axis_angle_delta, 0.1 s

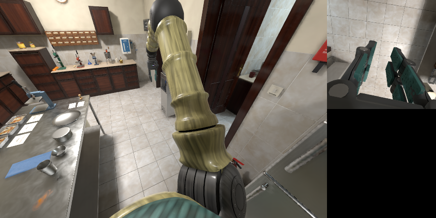R 724 -765 490, 0 0 -100, 62 79 0, 30. Base. Head -54 36. Camera 102 -72 845, 48 -65 -59, -81 -59 0

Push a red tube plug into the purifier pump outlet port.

position: 0.0 0.0 0.0; rotation: -0.82 0.58 -0.04 0.1
base: 0.1 0.0 4.6
